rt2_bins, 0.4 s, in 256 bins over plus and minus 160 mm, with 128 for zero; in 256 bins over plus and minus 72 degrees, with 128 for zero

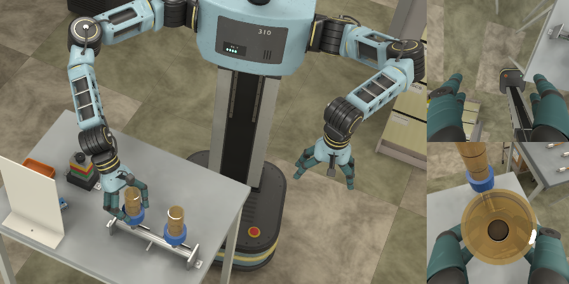R 611 -215 126, 31 50 -81, 85 -53 0, 47, tips 19 -31 131, 19 32 131, -19 31 131, -19 -30 131. L 522 252 325, 0 0 -100, 0 -100 0, 112, tips 19 66 131, 19 -66 131, -19 -66 131, -19 66 131. Base. Camera 1599 90 1720, -62 -7 -78, -19 98 7

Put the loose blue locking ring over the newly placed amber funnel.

0 129 127 129 128 127 80 181 128 128 128 128 128 128 128 128 128 128 128 128 128 128 128 128 128 128 0 128 128 128 128 128 128 128 128 128 128 128 128 128 128 128
